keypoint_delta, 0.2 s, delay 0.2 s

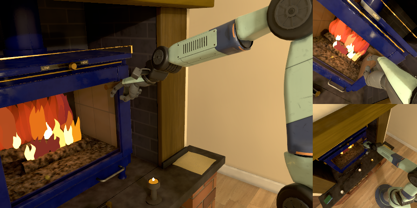R -104 275 873, -20 96 17, -75 -26 61, 0, tips 25 75 99, 26 123 114, 5 37 77, -8 34 70, -19 34 63. Camera 1332, 0 30 95, 100 1 0

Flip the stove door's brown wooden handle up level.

R543521466569527444426474560t490413524i495482511m499569548r496572552l493565542
